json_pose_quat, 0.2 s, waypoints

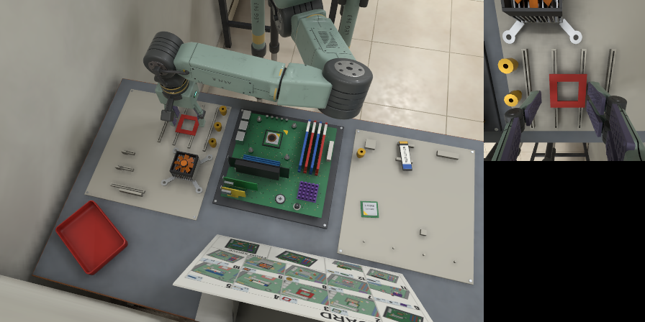R 550 -220 828, 0 0 -100, 0 -100 0, 63. Base. Camera 1014 102 1681, -40 -16 -90, -24 97 -7
{"arm": {"position": [0.550, -0.220, 0.828], "rotation": [0.002, 1.000, -0.001, 0.000], "gripper": 0.063}, "base": [0.000, 0.000, 0.000]}

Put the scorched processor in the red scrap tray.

{"arm": {"position": [0.550, -0.180, 0.847], "rotation": [0.002, 1.000, -0.002, 0.001], "gripper": 0.036}}
